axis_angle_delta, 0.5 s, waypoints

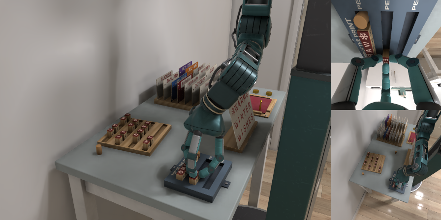R 51 361 44, -6 42 -90, -93 31 21, 16, tips 0 -18 152, 14 8 151, -12 7 151. Base. Camera -238 854 472, 55 -72 -43, -80 -60 -1

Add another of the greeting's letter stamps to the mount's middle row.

position: 0.0 0.0 0.0; gripper: 2.1; thumb: 0.0 -0.2 0.0; index: 0.3 0.1 0.0; middle: -0.2 0.1 0.0
base: 0.0 0.0 0.0
